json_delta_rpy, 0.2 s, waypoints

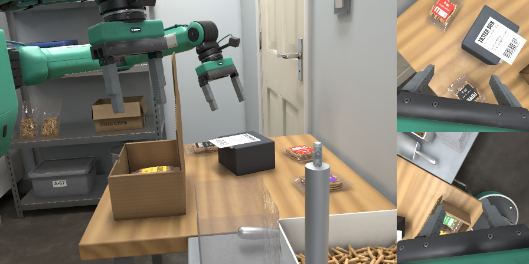R 510 -215 1039, 9 -11 -99, -76 -65 1, 68. L 691 264 933, 28 -26 -92, -76 -65 -5, 104. Base. Camera 596 -817 1146, 0 96 -26, 100 -2 -7

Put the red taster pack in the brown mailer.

{"right": {"position": {"x": -0.2, "y": 0.1, "z": 0.1}, "rotation": {"roll": 0.1, "pitch": 0.0, "yaw": 0.0}}, "left": {"position": {"x": 51.9, "y": -17.1, "z": -12.4}, "rotation": {"roll": -1.6, "pitch": -1.4, "yaw": -6.0}}, "base": {"forward": 0.0, "left": 0.1, "turn_left": 0.0}}
